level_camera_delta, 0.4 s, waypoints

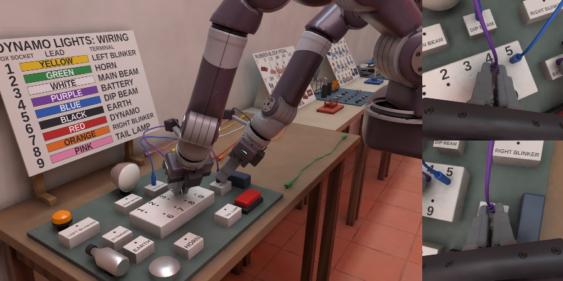R 31 410 878, -56 81 16, 27 0 96, 11. L -70 402 791, -23 82 52, 91 -1 41, 11. Base. Camera 468, 0 34 94, 100 0 0

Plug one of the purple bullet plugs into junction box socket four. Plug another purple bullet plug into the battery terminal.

R500499500500500500514 L500498500500500500514 B500500500
